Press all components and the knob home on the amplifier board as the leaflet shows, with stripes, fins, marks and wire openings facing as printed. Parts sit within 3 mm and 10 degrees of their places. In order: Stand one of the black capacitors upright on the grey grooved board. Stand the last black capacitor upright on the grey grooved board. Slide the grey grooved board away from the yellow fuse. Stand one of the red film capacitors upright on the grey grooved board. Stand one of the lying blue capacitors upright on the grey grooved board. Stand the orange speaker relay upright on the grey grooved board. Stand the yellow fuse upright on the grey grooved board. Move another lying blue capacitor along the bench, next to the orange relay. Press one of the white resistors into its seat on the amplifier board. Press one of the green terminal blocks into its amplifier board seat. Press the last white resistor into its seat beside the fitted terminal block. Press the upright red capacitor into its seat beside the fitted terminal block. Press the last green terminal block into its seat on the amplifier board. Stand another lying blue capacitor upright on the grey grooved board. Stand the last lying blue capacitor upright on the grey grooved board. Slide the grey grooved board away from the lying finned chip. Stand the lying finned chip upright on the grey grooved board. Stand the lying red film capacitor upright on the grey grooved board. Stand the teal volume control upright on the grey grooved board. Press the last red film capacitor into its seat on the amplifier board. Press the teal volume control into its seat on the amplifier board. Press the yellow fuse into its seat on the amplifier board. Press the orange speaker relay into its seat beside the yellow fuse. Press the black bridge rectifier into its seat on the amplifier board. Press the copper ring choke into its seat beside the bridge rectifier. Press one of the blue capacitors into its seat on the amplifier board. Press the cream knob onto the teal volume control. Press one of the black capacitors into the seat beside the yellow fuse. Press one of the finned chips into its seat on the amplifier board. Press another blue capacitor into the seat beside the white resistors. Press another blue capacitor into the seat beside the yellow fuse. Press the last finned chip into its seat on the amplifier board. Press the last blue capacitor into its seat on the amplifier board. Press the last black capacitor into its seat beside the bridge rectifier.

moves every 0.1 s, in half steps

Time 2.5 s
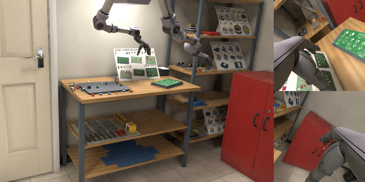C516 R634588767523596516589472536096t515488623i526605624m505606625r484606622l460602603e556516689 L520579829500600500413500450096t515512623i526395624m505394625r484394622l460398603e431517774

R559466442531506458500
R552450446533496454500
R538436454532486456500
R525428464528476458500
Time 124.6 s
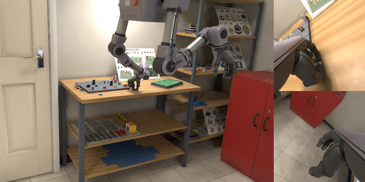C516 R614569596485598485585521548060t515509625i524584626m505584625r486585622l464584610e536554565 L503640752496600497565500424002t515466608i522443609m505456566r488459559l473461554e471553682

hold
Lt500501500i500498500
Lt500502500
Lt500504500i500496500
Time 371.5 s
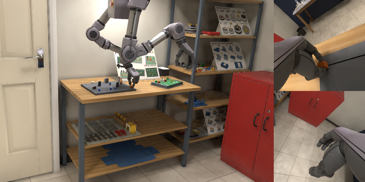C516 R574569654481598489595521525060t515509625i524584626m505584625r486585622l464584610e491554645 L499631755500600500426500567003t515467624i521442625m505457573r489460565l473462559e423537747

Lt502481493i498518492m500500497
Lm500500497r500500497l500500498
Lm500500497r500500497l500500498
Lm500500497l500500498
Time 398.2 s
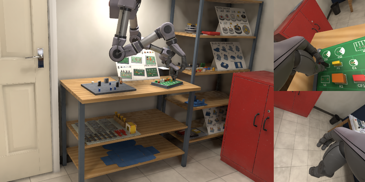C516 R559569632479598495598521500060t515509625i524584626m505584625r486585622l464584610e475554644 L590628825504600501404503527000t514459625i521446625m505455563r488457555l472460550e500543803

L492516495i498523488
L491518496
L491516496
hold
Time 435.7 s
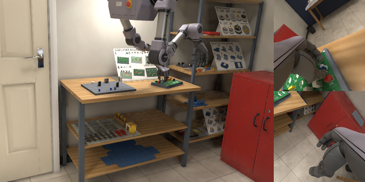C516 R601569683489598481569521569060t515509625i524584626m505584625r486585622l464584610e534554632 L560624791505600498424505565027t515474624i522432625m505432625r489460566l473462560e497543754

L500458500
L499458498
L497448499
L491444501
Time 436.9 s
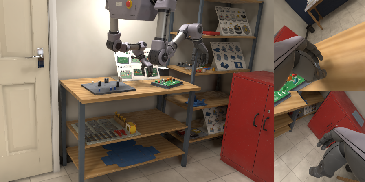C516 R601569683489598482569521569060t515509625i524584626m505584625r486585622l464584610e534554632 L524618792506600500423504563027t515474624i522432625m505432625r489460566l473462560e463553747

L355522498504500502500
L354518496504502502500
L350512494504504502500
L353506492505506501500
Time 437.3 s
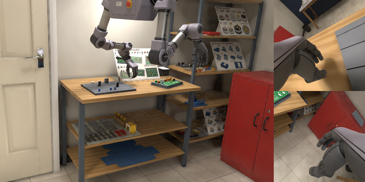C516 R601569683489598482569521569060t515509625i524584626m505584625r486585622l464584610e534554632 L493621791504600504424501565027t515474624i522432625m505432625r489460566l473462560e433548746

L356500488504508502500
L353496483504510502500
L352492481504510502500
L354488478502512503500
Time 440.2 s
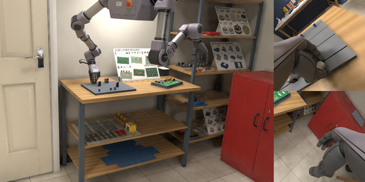C516 R601569683489598481569521569060t515509625i524584626m505584625r486585622l464584610e534554632 L420632771500600500447500585027t515474624i522432625m505432625r489460566l473462560e396519748

Lm500504500
Lt500496500i500504500m500504500
Lt500497500i500504500m500504500
Lt500497500i500504500m500504500
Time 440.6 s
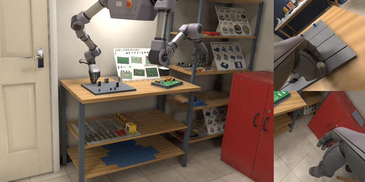C516 R601569683489598481569521569060t515509625i524584626m505584625r486585622l464584610e534554632 L420632771500600500447500585016t515469624i522438625m505438625r489460566l473462560e396519748

Lt500497500i500504500m500505500
Lt500501500i500505500m500505500
Lt501492498i500503499m500503499l500500499
Lt502482494i500507497m500506496r500500497l500500497
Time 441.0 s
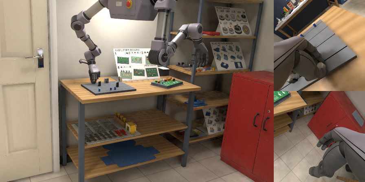C516 R601569683489598481569521569060t515509625i524584626m505584625r486585622l464584610e534554632 L420632771499600500447500585013t515469624i522441625m505441625r489460566l473462559e396519748

Lt503473490i499509496m500509495
Lt503476491i499511496m500510495r500500497l500500498
Li499512496m500511495r500500497l500500498
Lt502478492m500512495l500500498
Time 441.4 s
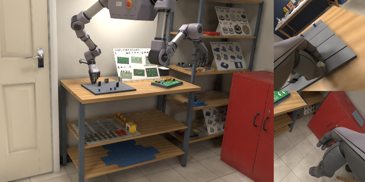C516 R601569683489598481569521569060t515509625i524584626m505584625r486585622l464584610e534554632 L420632771499600500447500585011t515466624i522440625m505440625r489460561l473462556e396519748

Lr500500497l500500498
hold
L500494500t502478491r500499497l500499498
L500486500
L500476500
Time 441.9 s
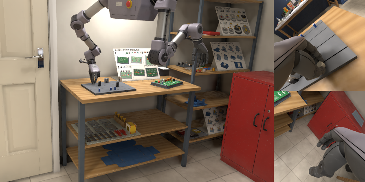C516 R601569683489598481569521569060t515509625i524584626m505584625r486585622l464584610e534554632 L420630771499600500447500585010t515465624i522440625m505440625r488459558l473461553e395518748

L500472500m500512494r500499499l500499498
L498466501
L498462501
L502458503500498500500r500499499l500499499
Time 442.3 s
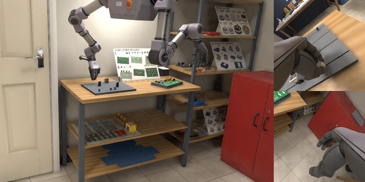C516 R601569683489598481569521569060t515509625i524584626m505584625r486585622l464584610e534554632 L420624771499600500447499585010t515465624i522440625m505440625r488458557l472460551e391509753

L506458506503496501500
L516462519505490501500
L527470533508480505500
L545478548511470507500
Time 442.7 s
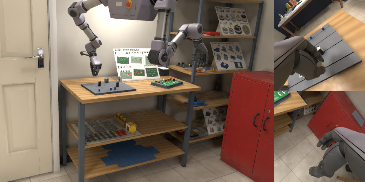C516 R601569683489598481569521569060t515509625i524584626m505584625r486585622l464584610e534554632 L423616775497600504441495580010t515465624i522440625m505440625r488458556l472460551e390496762

L560484557514462508500
L580492564515456505500
L599498569514452503500
L622504567513448502500t501479492i499513495r500499500
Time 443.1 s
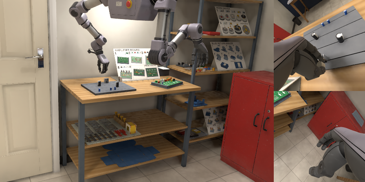C516 R601569683489598481569521569060t515509625i524584626m505584625r486585622l464584610e534554632 L438614789489599511420485558010t515465624i522440625m505440625r488458556l472460551e391499764

L633508563510448501500
L644512558508450498500
L646512553504454495500
L646510546503458493500
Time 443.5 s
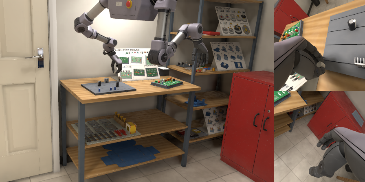C516 R601569683489598481569521569060t515509625i524584626m505584625r486585622l464584610e534554633 L466615801486598510405484526010t514466624i522441625m505440625r488457556l472460551e403526752

L650510541501462495500
L651508535500466493500
L652504533499468491500
L649500528499470491500
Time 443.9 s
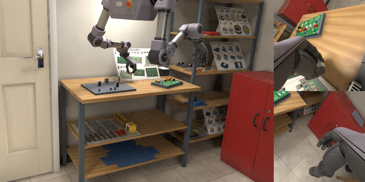C516 R601569683489598481569521569060t515509625i524584626m505584625r486585622l464584610e534554633 L493617809489599507401489503010t514466624i522441625m505440625r488457556l472460551e432547746

L650498525499472491500
L653494523498474489500
L651490519497478490500
L641488514497480490500
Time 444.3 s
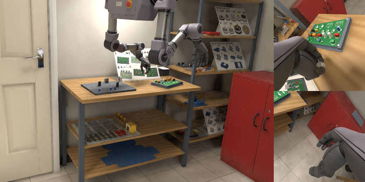C516 R601569683489598481569521569060t515509625i524584626m505584625r486585622l464584610e534554633 L528616816496600503402496482010t514466624i522441625m505440625r488457556l472460551e462553746

L630488511498482489500
L615490506499486491500
L603490504499488491500
L583494502500490493500
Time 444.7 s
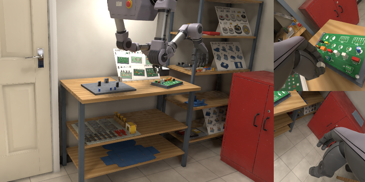C516 R601569683489598481569521569060t515509625i524584626m505584625r486585622l464584610e534554633 L553613818502600501404502471010t514466624i522441625m505440625r488457556l472460551e482550748

L564502502501492495500
L539510500500496496500
L521518499
L507520500
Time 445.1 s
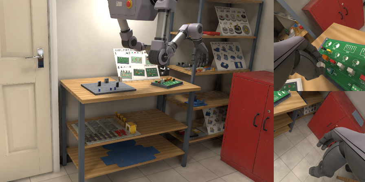C516 R601569683489598481569521569060t515509625i524584626m505584625r486585622l464584610e534554632 L562615818505600501406505467010t514466624i522441625m505440625r488457556l472460551e490547750

L502518499500498500500
L500510500
hold
hold
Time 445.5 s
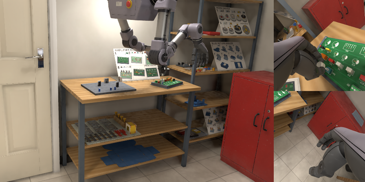C516 R601569683489598481569521569060t515509625i524584626m505584625r486585622l464584610e534554632 L563618818505600501406505467010t514466624i522441625m505440625r488457556l472460551e491547750

L500500500
hold
L502502499503500501500
L502506499
L503514498503500501500
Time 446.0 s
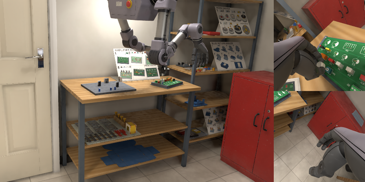C516 R601569683489598481569521569060t515509625i524584626m505584625r486585622l464584610e534554632 L563619818505600502406505467010t514466624i522441625m505440625r488457556l472460551e491547750

L502520499
L500518500
L500514500t503479492i499512496
L500508500
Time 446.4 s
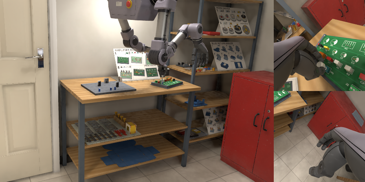C516 R601569683489598481569521569060t515509625i524584626m505584625r486585622l464584610e534554632 L563622818504600503406505467010t514466624i522441625m505440625r488457556l472460551e492546751

L500506500
L500504500
L498506501
L499508498
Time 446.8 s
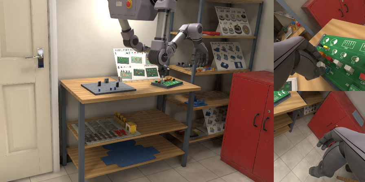C516 R601569683489598481569521569060t515509625i524584626m505584625r486585622l464584610e534554632 L563623818505600503406505467010t515466624i522441625m505440625r488457556l472460551e493546751

L496510498
L495512496
L494512494
hold
hold
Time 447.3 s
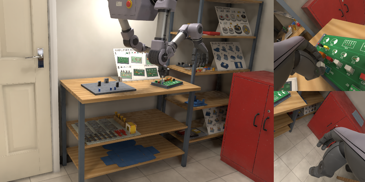C516 R601569683489598481569521569060t515509625i524584626m505584625r486585622l464584610e534554632 L563623819505600503406506467010t515465624i522441625m505440625r488457556l472460551e492546751

L497506495
L498498497
L498496497
L499496498
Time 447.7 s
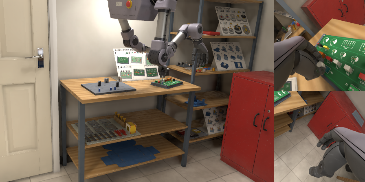C516 R601569683489598481569521569060t515509625i524584626m505584625r486585622l464584610e534554632 L563623818504600503406505467010t515466624i522441625m505440625r488457556l472460551e492546751

L500496500
L499498498
hold
L499502498
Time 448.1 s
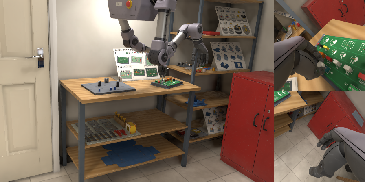C516 R601569683489598481569521569060t515509625i524584626m505584625r486585622l464584610e534554632 L563622818504600503406505467010t515466624i522441625m505440625r488457556l472460551e492547750

L500504500
hold
L500504500
L498506501
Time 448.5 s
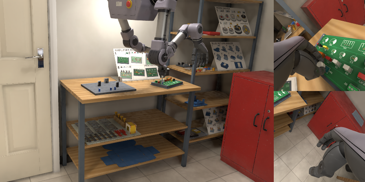C516 R601569683489598481569521569060t515509625i524584626m505584625r486585622l464584610e534554632 L563623818505600503406505467010t515466624i522441625m505440625r488457556l472460551e492546750

L497508499
L496510498
L496512498
hold
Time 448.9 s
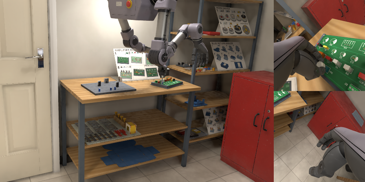C516 R601569683489598481569521569060t515509625i524584626m505584625r486585622l464584610e534554632 L563623818505600503406506467010t515466624i522441625m505441624r488457556l472460551e492546751

L495512496
L495512496
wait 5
L495516496
L492518495
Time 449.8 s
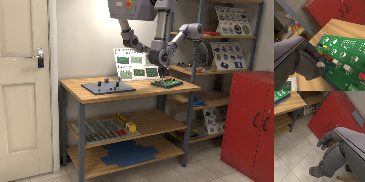C516 R601569683489598481569521569060t515509625i524584626m505584625r486585622l464584610e534554632 L563623818505600503406506467010t515466624i522441625m505441624r488457556l472460551e492546751

hold
L491518493
hold
hold
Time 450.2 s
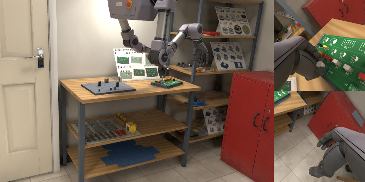C516 R601569683489598481569521569060t515509625i524584626m505584625r486585622l464584610e534554632 L563624818505600503406506467010t515466624i522441625m505441624r488457556l472460551e492547750

hold
hold
L496504498
L496506498
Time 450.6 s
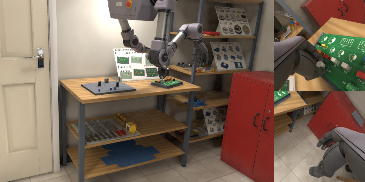C516 R601569683489598481569521569060t515509625i524584626m505584625r486585622l464584610e534554632 L562625818505600503406505467010t514466624i522441625m505441625r488457556l472460551e492546751

L495512496
L494516494
L493518492
L490520492
